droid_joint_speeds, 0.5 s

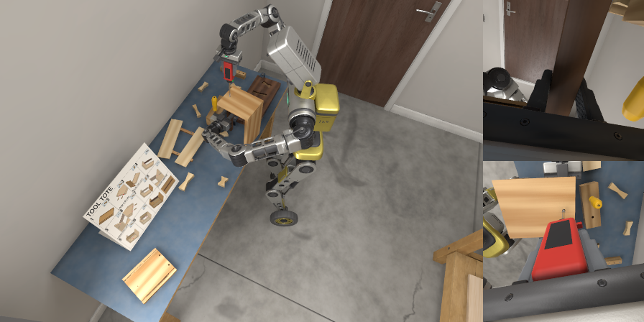R joints 142 20 -110 80 -42 100 -15, 400 -80 453, -1 0 -100, 94 -33 -1, 42. L joints 73 16 -107 65 5 69 62, 395 -90 160, -49 -87 0, 87 -49 0, 32. Torso joints 446. Base. Camera 306 1043 1473, 1 -52 -85, -100 -6 3

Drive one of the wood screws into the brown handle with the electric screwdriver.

[-0.01, 0.01, 0.00, 0.02, -0.01, -0.02, 0.01, 0.71, 0.00, 0.00, 0.00, 0.00, 0.00, 0.00, 0.00, 0.80, 0.000, 0.000, 0.000, 0.000]
